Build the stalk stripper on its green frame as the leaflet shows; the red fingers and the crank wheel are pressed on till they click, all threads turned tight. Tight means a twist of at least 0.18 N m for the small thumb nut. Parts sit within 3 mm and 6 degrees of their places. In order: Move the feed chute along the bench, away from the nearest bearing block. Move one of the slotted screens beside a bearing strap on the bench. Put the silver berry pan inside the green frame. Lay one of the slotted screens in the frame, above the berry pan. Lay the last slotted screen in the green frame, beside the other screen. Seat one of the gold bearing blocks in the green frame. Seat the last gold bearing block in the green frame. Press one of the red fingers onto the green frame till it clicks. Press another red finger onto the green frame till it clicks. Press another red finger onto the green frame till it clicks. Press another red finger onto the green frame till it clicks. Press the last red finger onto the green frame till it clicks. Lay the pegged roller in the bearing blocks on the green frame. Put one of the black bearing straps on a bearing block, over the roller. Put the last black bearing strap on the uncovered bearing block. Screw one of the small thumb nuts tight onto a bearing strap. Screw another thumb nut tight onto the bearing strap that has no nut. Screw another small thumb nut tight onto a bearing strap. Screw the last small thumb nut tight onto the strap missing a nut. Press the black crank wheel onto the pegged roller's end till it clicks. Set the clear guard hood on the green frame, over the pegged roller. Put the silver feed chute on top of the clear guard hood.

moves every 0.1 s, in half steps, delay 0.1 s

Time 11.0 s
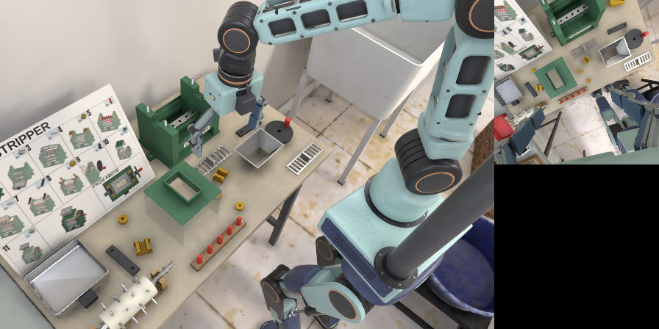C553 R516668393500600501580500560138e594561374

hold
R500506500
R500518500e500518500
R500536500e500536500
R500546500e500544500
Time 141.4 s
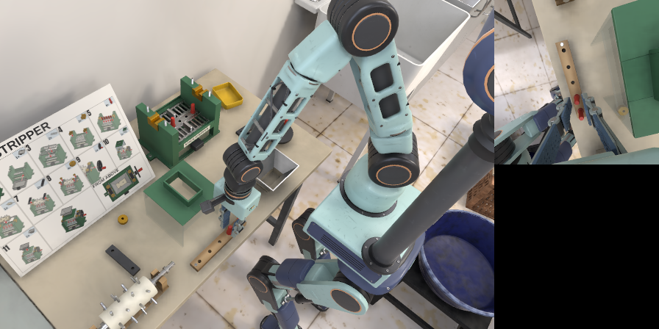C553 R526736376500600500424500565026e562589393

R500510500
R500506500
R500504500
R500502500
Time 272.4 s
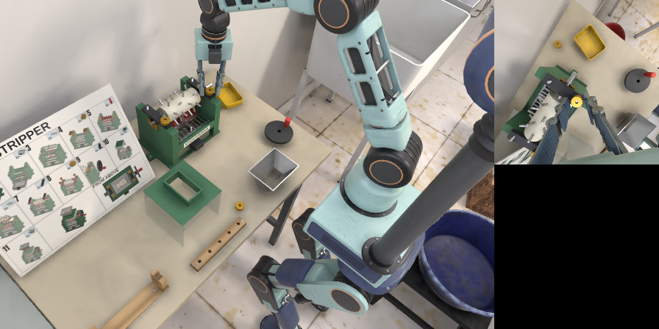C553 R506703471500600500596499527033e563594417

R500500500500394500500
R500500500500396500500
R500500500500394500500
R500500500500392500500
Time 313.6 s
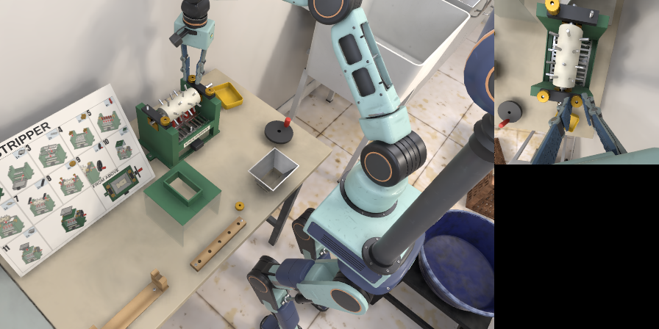C553 R492703482499600500412500547025e564607440

R501502502501610497500
R501502502499610498500
R501502502499610498500
R501502502499610498500
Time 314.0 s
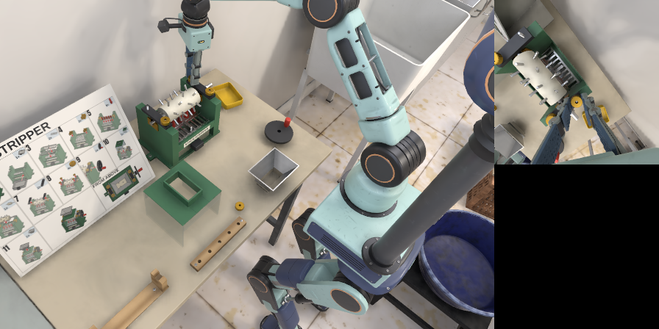C553 R492703482499600500466499594024e562606436

R500502500499608498500
R500502500499610498500
R500502500499610498500
R500502500499612498500
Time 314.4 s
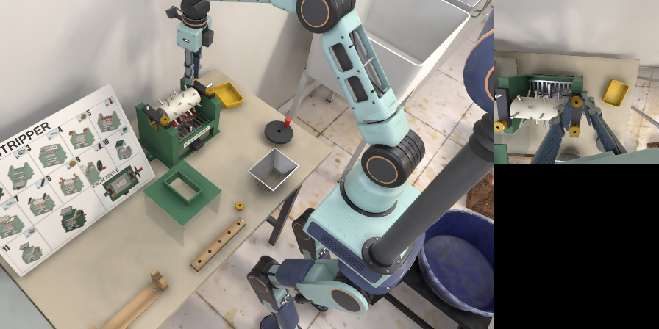C553 R492703483500600501556500583024e557606430

R500502500499610498500
R500502500499610498500
R500502500500610500500
R500502500500610500500
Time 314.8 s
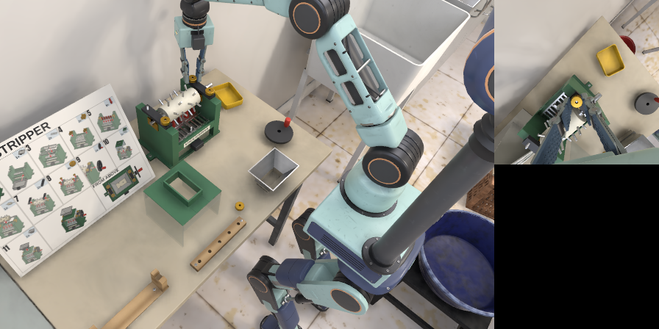C553 R492703483500600500599500514024e554606426

R500502500500610500500
R498502501499610498500
R498502501499610498500
R497502499500610500500
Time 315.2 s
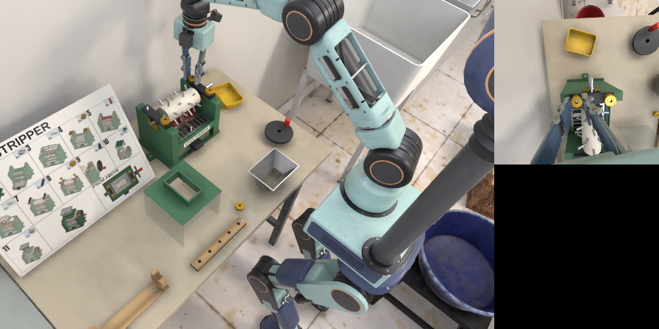C553 R492703483500600500583500444024e551607423

R497502499500610500500
R497502499499606498500
R498502501499582498500
R500502500502554499500
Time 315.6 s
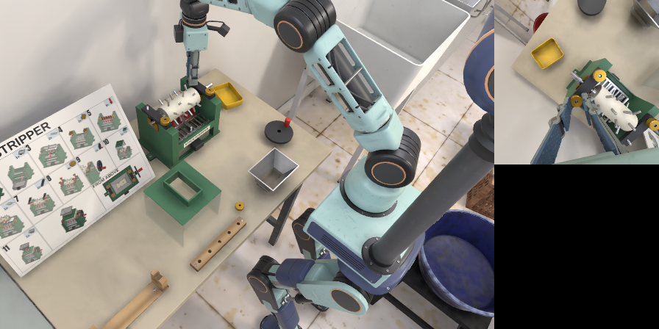C553 R492703483500600500519500402024e547609419

R501502502502538499500
R500502500500538500500
R500500500500488500500
hold
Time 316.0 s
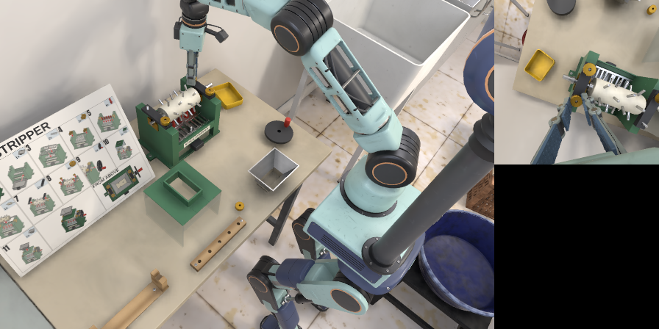C553 R492703483500600501500501400024e546609418

hold
R500500500
hold
R500500500500502500500
R500500500500510500500
R500500500500518500500
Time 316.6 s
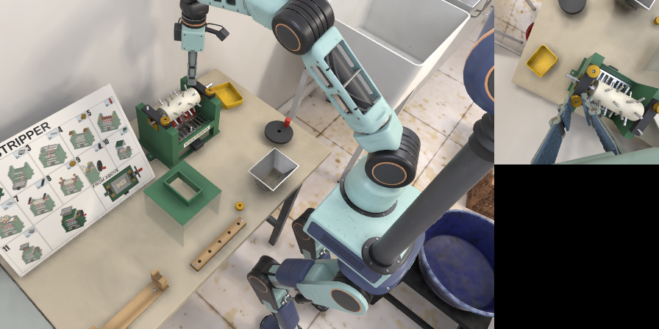C553 R492703483500600501504501400023e546609418

R500500500500522500500
R500500500500500500500
hold
hold
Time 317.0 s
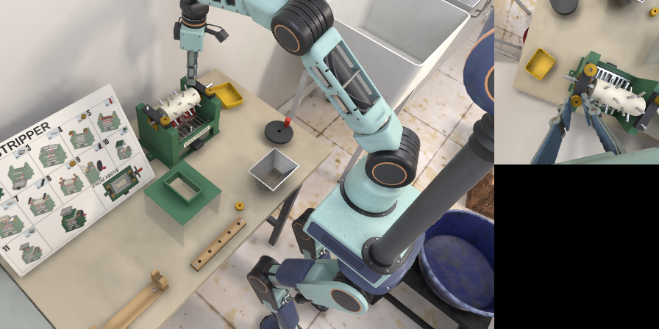C553 R492703483500600501497501400023e546609418

hold
hold
R500500500500498500510
hold
hold
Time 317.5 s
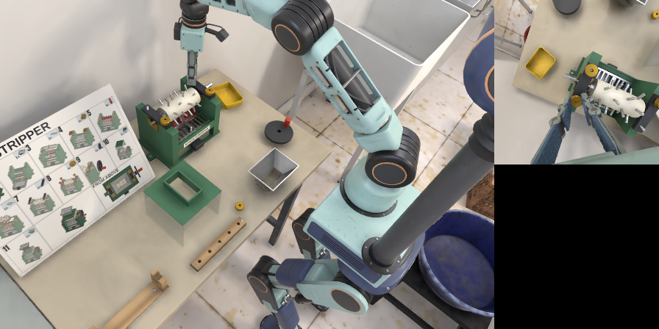C553 R492703483500600501499501400025e546609418

hold
hold
R500484500
R501458497500500500508
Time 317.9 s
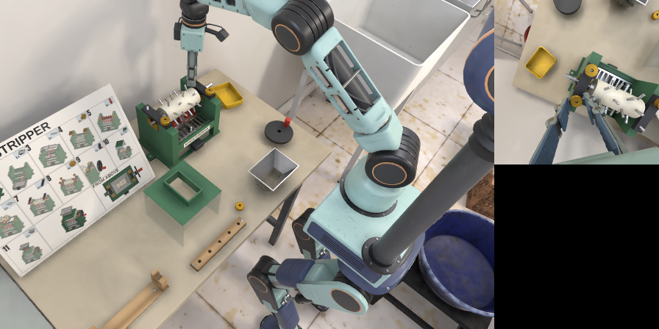C553 R492702483500600501499501400033e546609418

R507440486500492500500
R517438464500480500500
R525456447500470500500
R530480437500464500500
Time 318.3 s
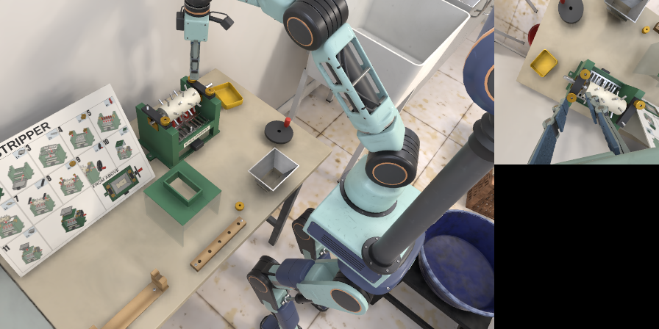C553 R494691477500600501509501400041e550603414

R532496433499464498500
R533500435499464498500
R532504436499462498500
R532512433500462500500
